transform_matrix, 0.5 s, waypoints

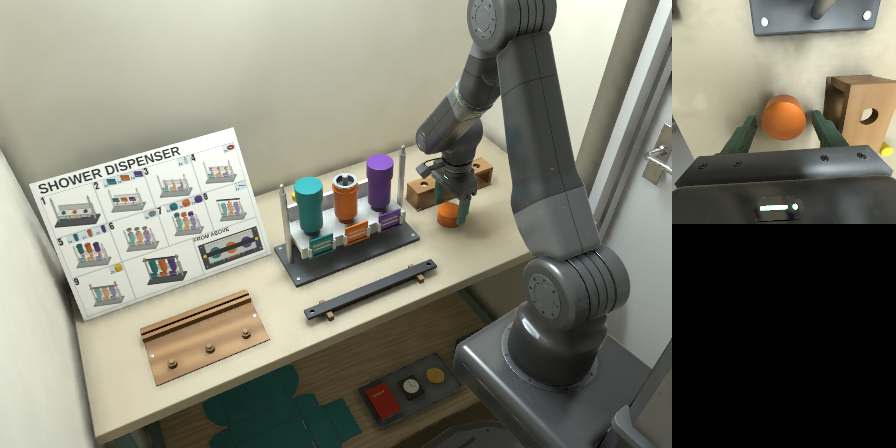R 480 -143 35, 0 0 -100, 100 -8 0, 76. Base. Camera -230 614 907, 63 -39 -67, -54 -84 -3
matrix: 0.078 0.997 -0.002 0.480 0.997 -0.078 0.001 -0.143 0.001 -0.003 -1.000 0.035; gripper: 0.076
base: 0.000 0.000 0.000

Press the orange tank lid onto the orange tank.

matrix: 0.078 0.997 0.000 0.479 0.997 -0.078 0.001 -0.143 0.001 -0.001 -1.000 0.025
